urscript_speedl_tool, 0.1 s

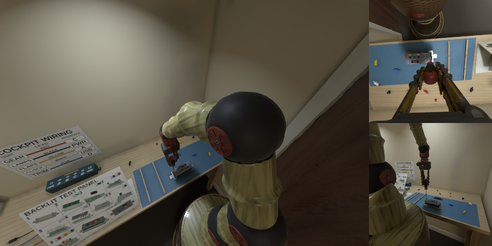R -74 710 379, 0 100 -1, -89 0 -46, 31. Base. Camera 1777, 0 71 71, 100 0 0

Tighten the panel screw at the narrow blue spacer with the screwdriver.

speedl(in_tool([0.005, -0.002, -0.001, 0.00, 0.03, 2.22]), a=5)
rq_move(212)
set_base([0.000, 0.000, 0.00])
